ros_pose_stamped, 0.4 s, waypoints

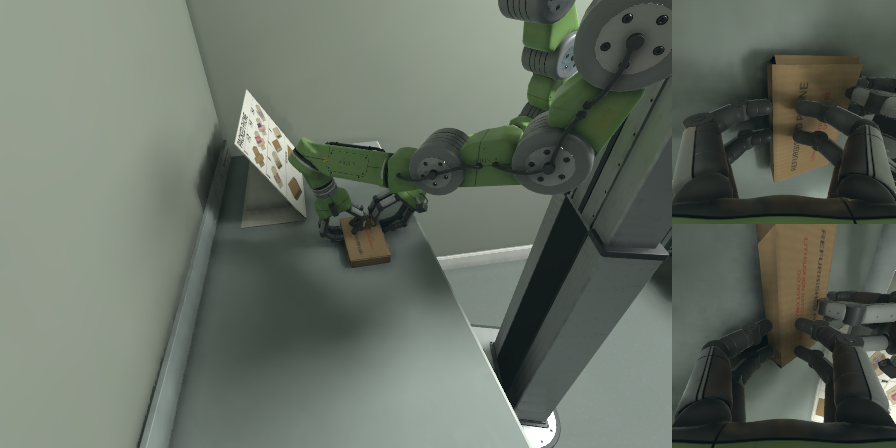R 380 -56 33, 67 22 -71, 67 21 71, 24, tips 18 -20 146, 18 20 147, -18 20 146, -18 -20 147. L 461 -17 21, -31 -10 -94, -90 -29 33, 22, tips 18 18 130, 18 -19 131, -18 -20 131, -18 18 130. Base. Camera 346 710 643, 15 -76 -63, -99 -15 -5
right_pose: {position: {x: 0.3804, y: -0.0560, z: 0.0331}, orientation: {x: 0.544, y: 0.747, z: 0.310, w: 0.223}}
right_gripper: {position: 0.0239}
right_thumb: {thumb_x: 0.0180, thumb_y: -0.0199, thumb_z: 0.1457}
right_index: {index_x: 0.0184, index_y: 0.0201, index_z: 0.1467}
right_middle: {middle_x: -0.0184, middle_y: 0.0199, middle_z: 0.1464}
right_ring: {ring_x: -0.0184, ring_y: -0.0199, ring_z: 0.1465}
left_pose: {position: {x: 0.4612, y: -0.0174, z: 0.0209}, orientation: {x: 0.797, y: -0.581, z: -0.100, w: 0.133}}
left_gripper: {position: 0.0217}
left_thumb: {thumb_x: 0.0184, thumb_y: 0.0183, thumb_z: 0.1303}
left_index: {index_x: 0.0184, index_y: -0.0194, index_z: 0.1308}
left_middle: {middle_x: -0.0184, middle_y: -0.0197, middle_z: 0.1308}
left_ring: {ring_x: -0.0184, ring_y: 0.0181, ring_z: 0.1304}
base: {forward: 0.0000, left: 0.0000, turn_left: 0.000}

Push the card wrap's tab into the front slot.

right_pose: {position: {x: 0.3746, y: -0.0591, z: 0.0331}, orientation: {x: 0.550, y: 0.754, z: 0.291, w: 0.212}}
right_gripper: {position: 0.0229}
right_thumb: {thumb_x: 0.0185, thumb_y: -0.0205, thumb_z: 0.1468}
right_index: {index_x: 0.0184, index_y: 0.0201, index_z: 0.1457}
right_middle: {middle_x: -0.0184, middle_y: 0.0199, middle_z: 0.1474}
right_ring: {ring_x: -0.0184, ring_y: -0.0209, ring_z: 0.1465}
left_pose: {position: {x: 0.4661, y: -0.0161, z: 0.0196}, orientation: {x: 0.791, y: -0.577, z: -0.124, w: 0.165}}
left_gripper: {position: 0.0179}
left_thumb: {thumb_x: 0.0184, thumb_y: 0.0184, thumb_z: 0.1303}
left_index: {index_x: 0.0184, index_y: -0.0151, index_z: 0.1298}
left_middle: {middle_x: -0.0184, middle_y: -0.0157, middle_z: 0.1298}
left_ring: {ring_x: -0.0184, ring_y: 0.0178, ring_z: 0.1303}
base: {forward: 0.0002, left: 0.0000, turn_left: 0.000}
